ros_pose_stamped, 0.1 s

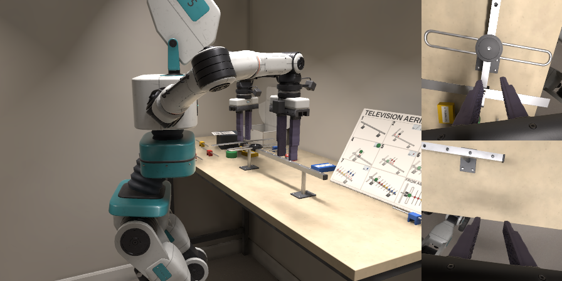R 400 -299 181, 0 0 -100, 35 -94 0, 46. L 345 189 131, 1 1 -100, -78 -62 -1, 34. Base. Camera 119 -1351 452, 5 98 -21, 100 -6 -1
right_pose: {position: {x: 0.3998, y: -0.2992, z: 0.1808}, orientation: {x: -0.984, y: -0.178, z: 0.001, w: 0.001}}
right_gripper: {position: 0.0458}
left_pose: {position: {x: 0.3454, y: 0.1893, z: 0.1311}, orientation: {x: -0.901, y: 0.434, z: -0.001, w: 0.003}}
left_gripper: {position: 0.0344}
base: {forward: 0.0000, left: 0.0000, turn_left: 0.000}

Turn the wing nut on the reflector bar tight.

right_pose: {position: {x: 0.3996, y: -0.2995, z: 0.1806}, orientation: {x: -0.984, y: -0.178, z: 0.001, w: 0.001}}
left_pose: {position: {x: 0.3246, y: 0.1912, z: 0.1311}, orientation: {x: -0.908, y: 0.419, z: -0.002, w: -0.001}}
left_gripper: {position: 0.0339}
base: {forward: -0.0001, left: 0.0000, turn_left: 0.000}
